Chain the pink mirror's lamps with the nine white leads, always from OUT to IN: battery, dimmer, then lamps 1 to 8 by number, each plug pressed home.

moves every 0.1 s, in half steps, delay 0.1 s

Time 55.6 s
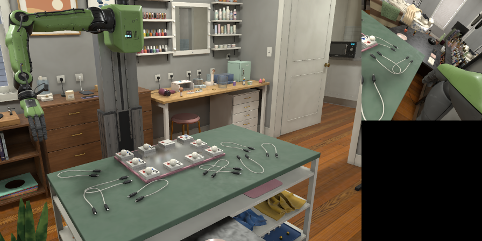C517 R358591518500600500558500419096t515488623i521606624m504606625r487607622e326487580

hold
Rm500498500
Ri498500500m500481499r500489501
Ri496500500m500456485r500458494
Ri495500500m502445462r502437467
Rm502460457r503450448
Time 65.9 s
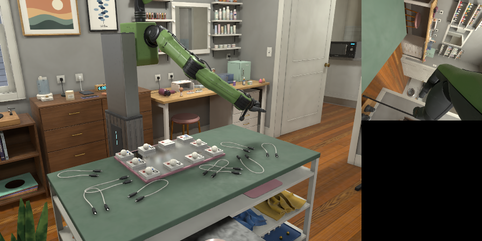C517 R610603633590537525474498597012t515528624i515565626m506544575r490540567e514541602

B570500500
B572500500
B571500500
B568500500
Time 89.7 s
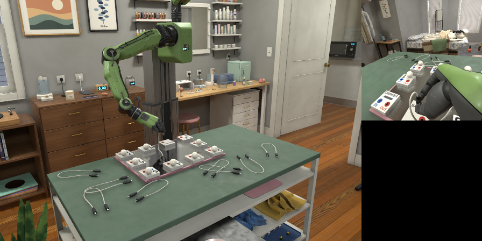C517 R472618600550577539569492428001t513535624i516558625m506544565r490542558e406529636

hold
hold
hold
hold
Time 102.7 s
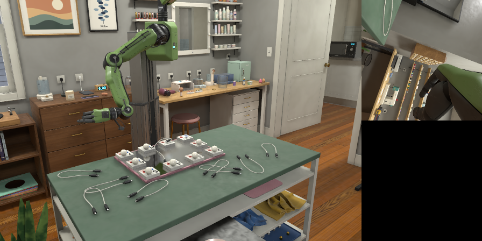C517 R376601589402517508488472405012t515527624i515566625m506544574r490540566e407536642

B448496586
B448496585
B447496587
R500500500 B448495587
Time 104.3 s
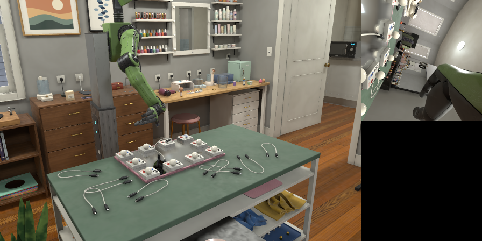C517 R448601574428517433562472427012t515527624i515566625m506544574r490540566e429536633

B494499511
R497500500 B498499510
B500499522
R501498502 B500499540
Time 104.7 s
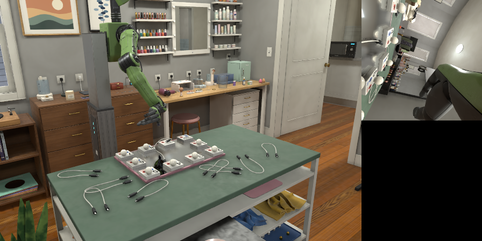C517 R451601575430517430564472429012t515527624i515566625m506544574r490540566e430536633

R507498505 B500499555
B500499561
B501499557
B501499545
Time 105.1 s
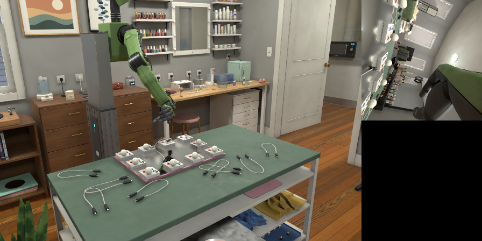C517 R472601586440517422573472438012t515527624i515566625m506544574r490540566e444536640

B500499525
R497500497
R495500497
R495500497
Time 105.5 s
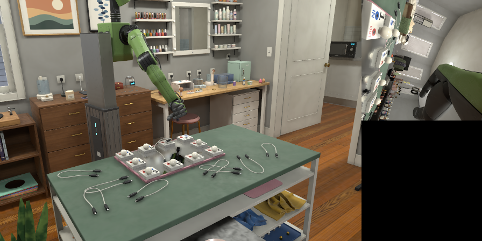C517 R485601594447517417578472445012t515527624i515566625m506544574r490540566e452536646

hold
hold
R498504504502500499500 B500500500
R493524516512496498500
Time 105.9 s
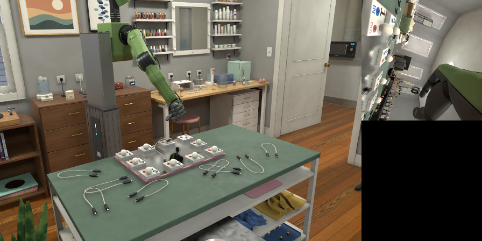C517 R484601593447517417578472444012t515527624i515566625m506544574r490540566e451536645

R487546531522490498500
R484558534527488495500
R486560530530490493500
R488560523529492491500
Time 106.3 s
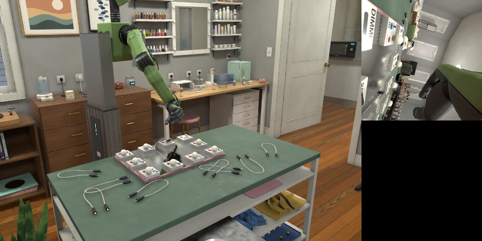C517 R482609598452528417581477445012t515527624i515566625m506544574r490540566e449536645

R490554519526494494500
R493544514522496495500
R495530509516496497500
R497514505509498498500
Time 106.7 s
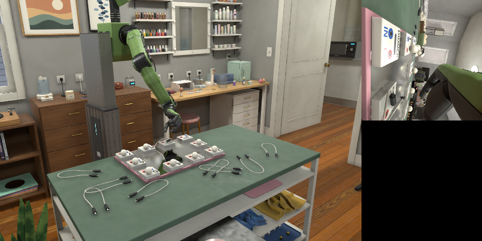C517 R481621602457545422582484445012t515527624i515566625m506544574r490540566e446537644

hold
hold
R500500500
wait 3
R501500502
hold
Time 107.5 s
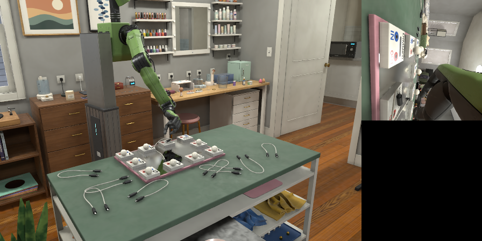C517 R480623603458549423583485446012t515527624i515566625m506544574r490540566e445537644

hold
hold
R498530501507504502500t500501500
R498558501513510503500t501506499i501495499m500500499r500500499
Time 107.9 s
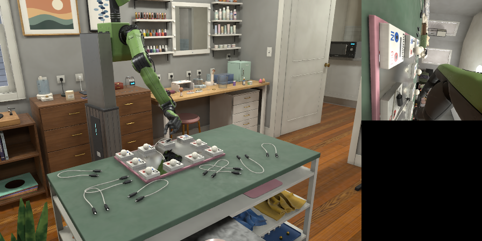C517 R480623603458549423582485445012t515527624i515566625m506544574r490540566e445537644

R498560501513510503500t500503500i500498500m499500500r500500501
R500540500510506502500t500502500r500500501
R500518500t500505499i500495499m500500498r500501499
Rt502499500i499500500m501500500r500501500
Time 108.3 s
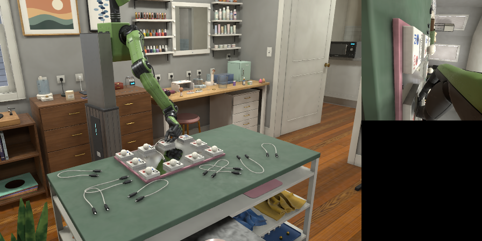C517 R480634603453553430579491440007t512532624i515564625m506543574r490540566e443546648

Rt504504500i501495499m500500499r500500499
Rt504508498i502491497m500500497r500500497
Rt504510497i502488496
Ri502489497m500500497r500500497
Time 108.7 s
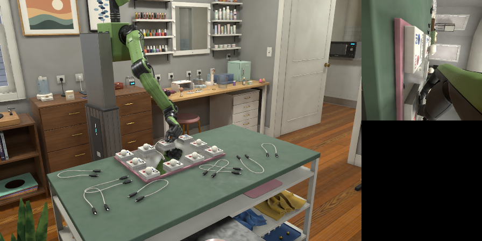C517 R480634603453553430579491440000t513537623i516561624m506544571r490541563e443546649

Rm500500497r500500497
Rm500500497
Rt503507498m500500497r500501497
Rm500500497r500501497
hold
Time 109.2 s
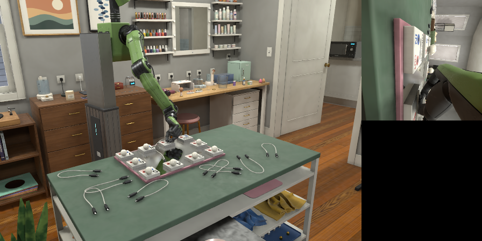C517 R480634603453553430579491440000t513537622i516560624m506544567r490541560e443546649

Rm500500497r500501498
hold
hold
R498496501500498500500m500501499r500501499
R498486501497498500500
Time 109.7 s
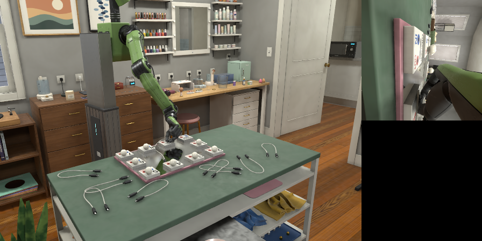C517 R480634603453553430579491440000t513537622i516560624m507544563r490543556e443546649

R500474500493496498500
R498468501493496498500t501504500i500495499
R498472501493496498500t501500501i500498500
R498480501t501501500m500500502r500499501
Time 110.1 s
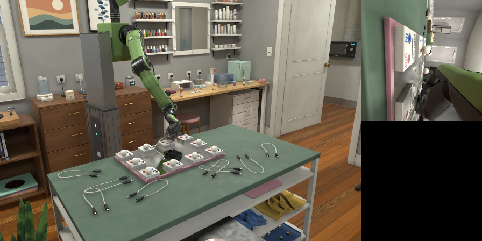C517 R480629603455551427581488442001t515536623i516559625m507545563r490543556e444542646

R500490500t500503499i500496499r500499502
Rt500504499m500500502
R500498500500500500500m500500502
Rr500500501
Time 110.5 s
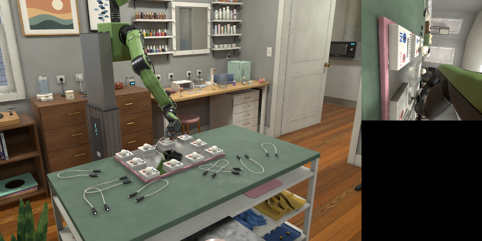C517 R480627603456550426581487443001t515536624i516559625m507545565r490542558e444541645

hold
hold
R499496496497502500500
R500490490493502501500
R497482484490504500500
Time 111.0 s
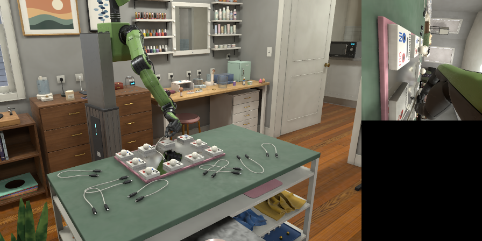C517 R480626603456550425581487443001t515536624i516559625m507545566r490542558e444540645

R498476478487506500500
R497468474483508501500
R496462470478508502500
R493454464476510502500
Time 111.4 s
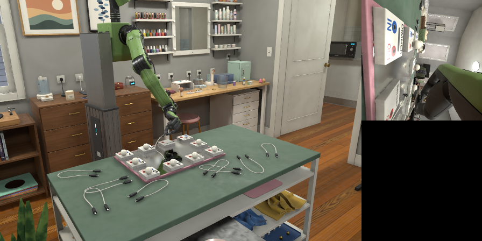C517 R479622599453543423579482441001t515536624i516559625m507545566r490542558e445540646

R493446457473512502500
R490436451469514500500
R488430448466516500500
R488424445464516501500
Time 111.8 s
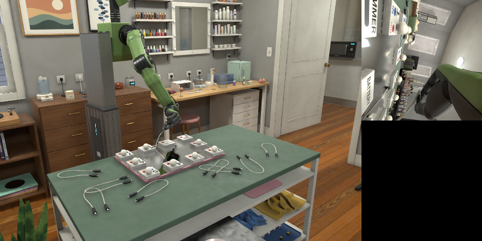C517 R477611590446528421574472439001t515536624i516559625m507545566r490542558e447540646

R488420445466516500500
R487418443465516498500i501496499
R486416442466514497500
R486414442468512496500
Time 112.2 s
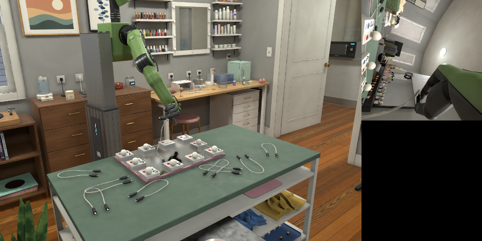C517 R474594578436508423567456440001t515536624i516559625m507545566r490542558e450538646

R484412440471510496500t499504499
R485412437472508495500
R485412437474506493500
R487414441476504494500t500505499i500495499
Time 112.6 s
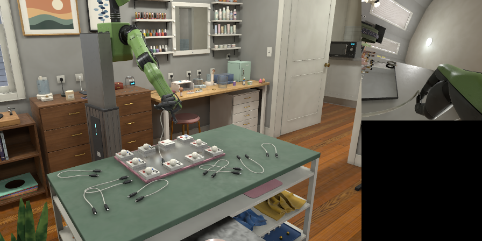C517 R471576566431495428561442446001t514536624i516559625m507545566r490542558e452536646

R491416445479502494500t501506498i500494498m500500499
R500420450482498494500t501507498i501493498m500500498r500500499
R511426457488494495500t501508497i501492497r500500498
R525436464492490494500t501510497i501491497m500500498
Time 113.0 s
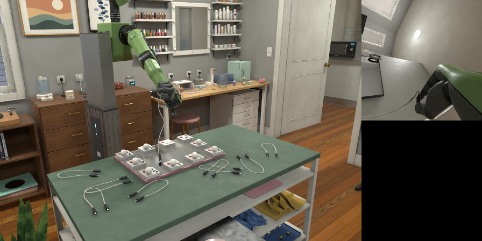C517 R469559554429487431557432454000t514536624i516559625m507545565r490542558e454534645

R535446471496488493500t501506498i501495498r500501499
R549456475501486494500t501504499i501497499m499500500
R560464481505482493500m500500501r500500501
R575472487508478494500m500500502r500499502
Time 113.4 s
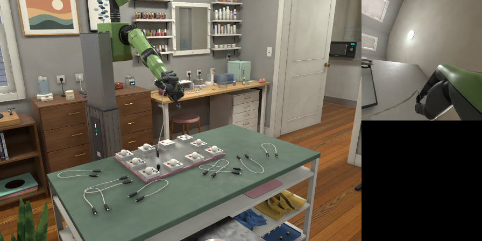C517 R476547547434488426557428461001t515536624i516559625m507545563r490543556e458531646

R586482494513476494500i500496499
R597490501516474494500
R604494507517472496500
R605498511519472495500i501495499
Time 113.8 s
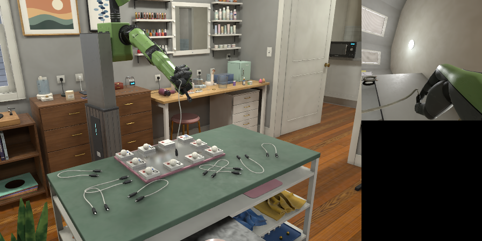C517 R494543545446498416559428464001t515536624i516559625m507545565r490542558e464527647

R606498516520470496500i501496499m500500501
R606496518520470496500t501505498i501494498
R604496523520470496500t500504499i500496499m500500499
R603498527520470496500i500496499m500500499
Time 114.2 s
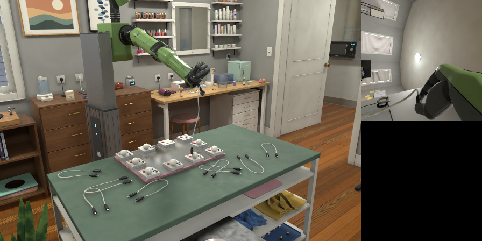C517 R516543547464511407564431467001t515536624i516559625m507545566r490542558e471523650

R602498532522468498500t501506498i501495498r500500499
R603498537523468496500t501505499i501496499
R592498538522472498500
R557498525514482499500
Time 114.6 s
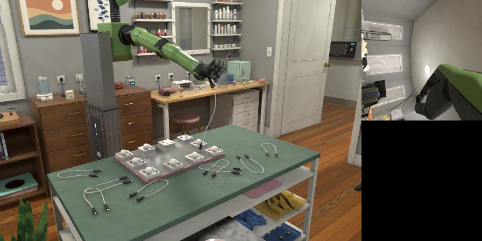C517 R538543553485526405569434471001t515536624i516559625m507545565r490542558e476519653

R522498511m500500501r500500501
Ri500495499
hold
hold
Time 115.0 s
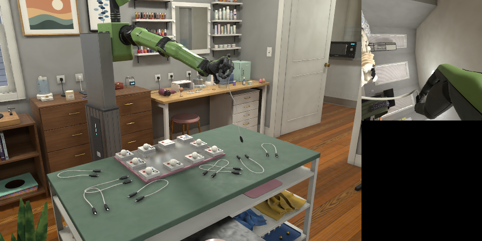C517 R546543557493532406571435472001t515536624i516559625m507544565r490542558e478518654

hold
hold
hold
hold
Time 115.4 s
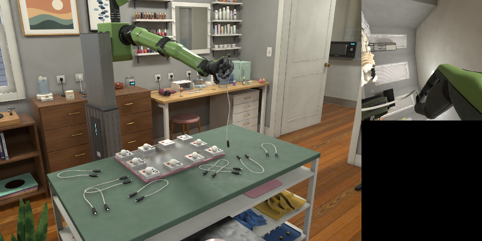C517 R546543557493532406571435473001t515536624i516559626m507544566r490542558e478518654

hold
hold
hold
hold
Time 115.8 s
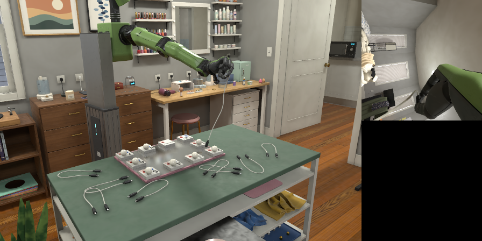C517 R546543557493532406571435473001t515536624i516559626m507544566r490542558e478518654

R537498519509488498500
R573498541519476497500
R593496558523468496500
R588496562524468498500t500506498i501494498
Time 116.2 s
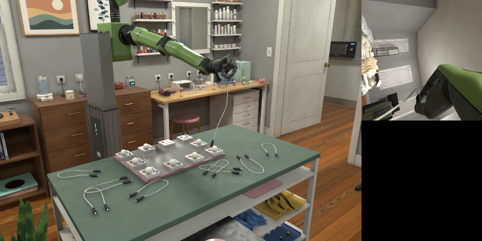C517 R553543560501538407573436474001t515536624i516559625m507544566r490542558e480516655

R582496562524468498500t500508498i501493498
R575496562523470499500t500509497i501491497m500500499r500500499
R570496566524470501500t501510497i502490497m500500498r500501498
R567494572526468500500t501511496i502489496
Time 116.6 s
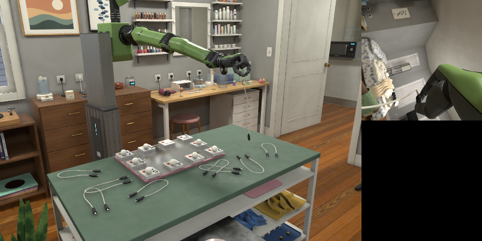C517 R571544573521552417577439481000t515536624i516558625m507544565r490542558e484513658

R561494574526468500500t501510497i502490497m500500498
R554496575524468501500t501508497i501492497r500500499
R550496576525468502500t501505499i501495499
R545494577525468502500m500500501r500499501
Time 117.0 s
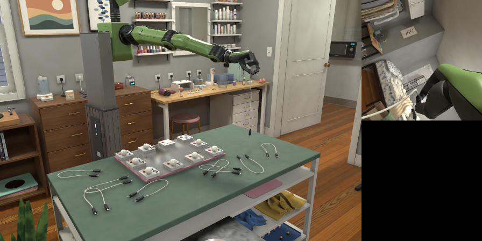C517 R585544588537566434581442487000t515537624i516558625m507545563r490543556e487509660

R537496576525468502500i501495498m500500502r500499502
R533496577525468502500t501508498i501493498
R525496578524468504500t501506498i500494498
R520496577525470505500t501508498i500493498
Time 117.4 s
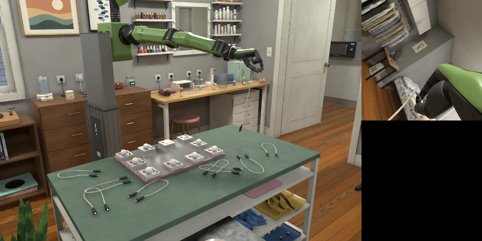C517 R594543605548576456584445496000t515536624i517558625m507545565r490542558e488506661

R513496578525470505500t500506498i500494498
R505496579524468506500t501505498i501495498
R499496577524468506500m500500501
R494498575524468506500t501506498
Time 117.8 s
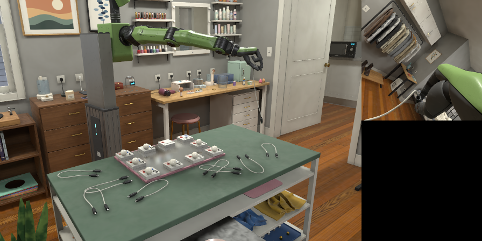C517 R597543622552584481585448506000t515536624i516558625m507545565r490542558e489505662

R489500574524468506500t501508498i501493498
R483500571523468509500t500506499i500495499
R479498569522468511500t501507498i501494498
R475498567522468511500t501508498i501492498m500500499
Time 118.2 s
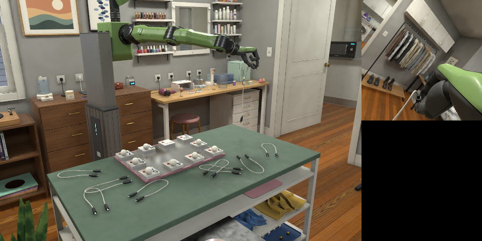C517 R596543638549587506586451517000t515536624i516559625m507545566r490542558e489503662

R470498567522468511500t501509497i501491497m500500498r500501499
R464498563523468509500t501511497i501490497
R461500563522468511500t501512496i502489496r500501498
R460500562522468511500i502488496m500500499
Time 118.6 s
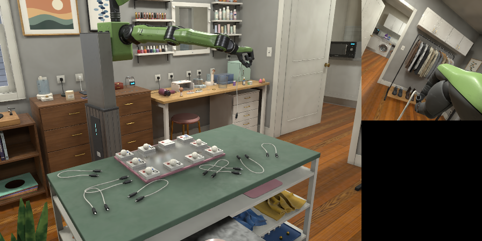C517 R590543652539587529584453528000t515536624i516558625m507545564r490543557e489503662

R462500558520470509500t502510496i502490496
R462498552519472507500t502511496i502489496
R466498544516476507500t501508498i501493498
R469498538514478507500t500505499i500496499r500500501
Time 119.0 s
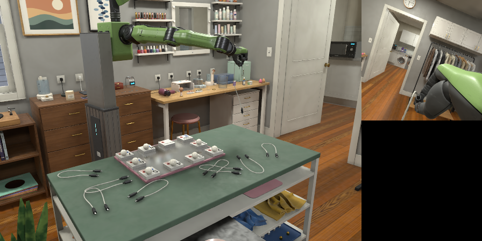C517 R582543665525584548579453539000t515536624i516558625m507545563r490543556e489505662

R474498532512482505500m499500501r500499502
R480498527511486504500t501505498m499500502
R485498520507490502500
R490498516506492501500
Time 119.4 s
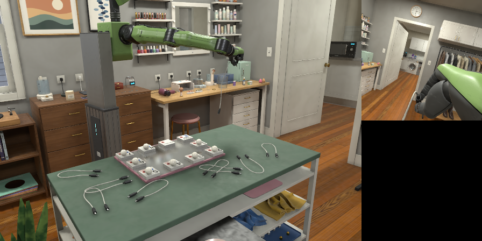C517 R576542672516580558576453544000t515536624i516559625m506545564r490542557e488506661

R493498511
hold
hold
R500500500500500500500
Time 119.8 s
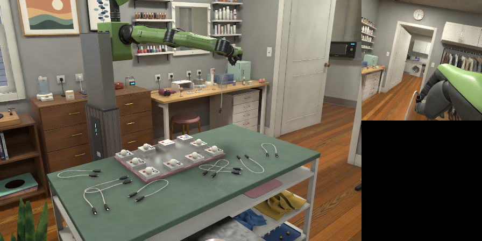C517 R575542674514578561574452546001t515536624i516559625m506545565r490542558e488506661

hold
hold
hold
hold
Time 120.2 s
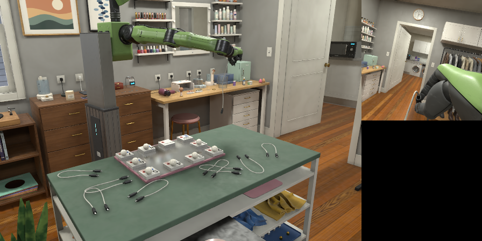C517 R575542674514578561574452546001t515536624i516559625m506545565r490542558e488506661

B501500497
B503500486
B507500471
R497498497 B511500455
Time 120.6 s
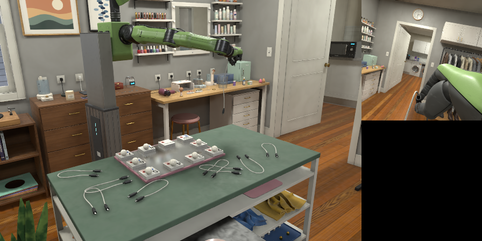C517 R574542672514578560575452545001t515536624i516559625m506545565r490542558e488506660

B515499443
R499500496 B517499432
B518499426
B519499423
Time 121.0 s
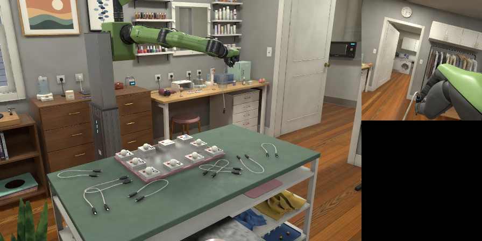C517 R566542647523578557581452533001t515536624i516559625m506545565r490542558e479506649

B519499423
B519499427
B516499435
B514499445
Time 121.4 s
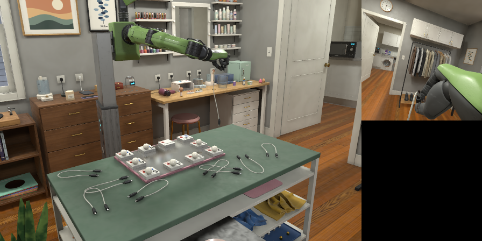C517 R548542614535578551586452515001t515536624i516559625m506545565r490542558e464506635

B510499457
R500498503 B507500473
B503500489
R504498505
